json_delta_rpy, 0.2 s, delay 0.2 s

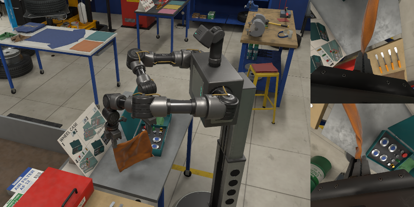R 406 -15 1099, 0 0 -100, 44 -90 0, 2. L 605 83 1100, 0 0 -100, -44 90 0, 2. Base. Camera 530 1337 2168, -10 -83 -54, -99 13 -2

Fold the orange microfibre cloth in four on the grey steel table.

{"right": {"position": {"x": -8.6, "y": 20.2, "z": -0.6}, "grip": 0.03}, "left": {"position": {"x": -9.2, "y": 20.1, "z": 0.1}}}
